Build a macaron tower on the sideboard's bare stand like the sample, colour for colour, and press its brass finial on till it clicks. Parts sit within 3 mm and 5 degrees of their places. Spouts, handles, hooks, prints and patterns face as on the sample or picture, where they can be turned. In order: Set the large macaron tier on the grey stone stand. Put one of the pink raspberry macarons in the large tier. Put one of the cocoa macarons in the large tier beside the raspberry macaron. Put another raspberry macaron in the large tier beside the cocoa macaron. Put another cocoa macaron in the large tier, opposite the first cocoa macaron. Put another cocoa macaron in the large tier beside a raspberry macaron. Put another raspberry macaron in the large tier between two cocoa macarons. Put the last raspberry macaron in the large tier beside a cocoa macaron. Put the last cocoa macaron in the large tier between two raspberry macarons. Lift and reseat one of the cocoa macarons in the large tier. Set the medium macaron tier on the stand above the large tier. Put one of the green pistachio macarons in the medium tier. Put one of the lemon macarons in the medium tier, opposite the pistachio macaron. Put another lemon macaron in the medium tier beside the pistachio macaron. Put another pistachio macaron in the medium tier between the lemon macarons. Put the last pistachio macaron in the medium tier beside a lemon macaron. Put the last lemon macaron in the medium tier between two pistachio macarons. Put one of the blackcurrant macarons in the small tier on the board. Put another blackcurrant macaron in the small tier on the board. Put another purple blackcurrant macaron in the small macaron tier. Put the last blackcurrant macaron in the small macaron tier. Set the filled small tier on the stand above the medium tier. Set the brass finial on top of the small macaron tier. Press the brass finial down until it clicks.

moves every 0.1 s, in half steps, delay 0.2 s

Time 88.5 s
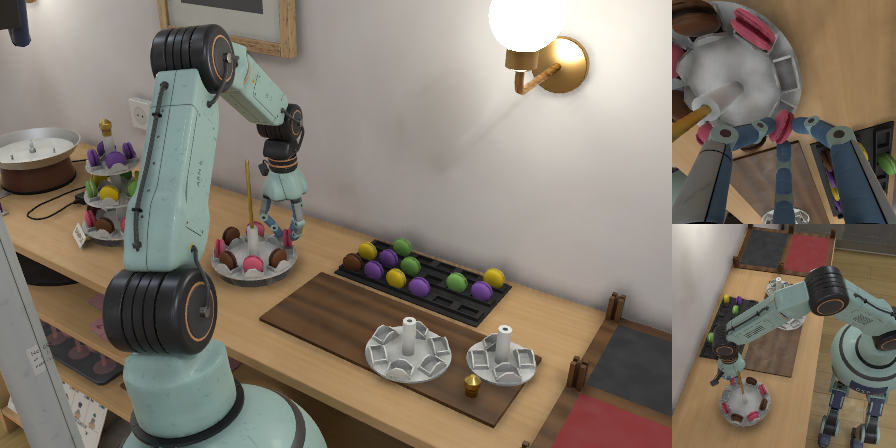C528 R471679573502600500600498508023t500481647i516509647m483510646e446566506

hold
hold
hold
Rt500502499i498498499m501499499
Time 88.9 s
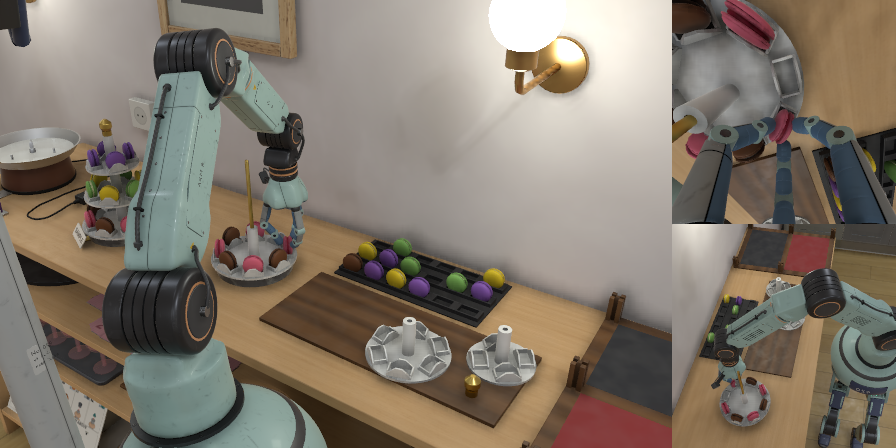C528 R471683573502600500600498508023t500481647i516509647m483510646e446568508

Rt500501500i499500500m501500500
Rt500498500i502501500m498501500
Rt500496500i504502500m496502500
hold
Ri504502500m498501500
Ri502501499
